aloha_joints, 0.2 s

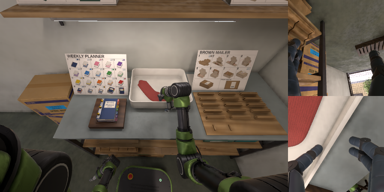R joints -13 13 117 18 -93 159, 534 -83 874, 0 1 -100, -76 -65 0, 50, tips 0 -35 146, 12 33 146, -12 32 147. L joints 2 -22 69 -42 -88 -1, 159 365 460, 9 49 -87, -89 44 16, 126, tips 0 75 145, 12 -74 147, -12 -74 147. Torso joints 524. Base. Head 6 53. Camera 106 8 1522, 60 6 -80, 10 -100 0
[0.029, -0.378, 1.199, -0.736, -1.539, -0.022, 1.00, 0.000, 0.075, 0.145, 0.012, -0.074, 0.147, -0.012, -0.074, 0.147, -0.222, 0.227, 2.033, 0.308, -1.618, 2.781, 0.40, 0.000, -0.035, 0.146, 0.012, 0.033, 0.146, -0.012, 0.032, 0.147, 0.524, 0.000, 0.000, 0.000, 0.099, 0.919]

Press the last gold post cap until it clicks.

[0.029, -0.378, 1.199, -0.736, -1.539, -0.022, 1.00, 0.000, 0.075, 0.145, 0.012, -0.074, 0.147, -0.012, -0.074, 0.147, -0.235, 0.158, 2.130, 0.301, -1.645, 2.800, 0.39, 0.000, -0.034, 0.146, 0.012, 0.032, 0.146, -0.012, 0.032, 0.147, 0.524, 0.000, 0.000, 0.000, 0.097, 0.919]
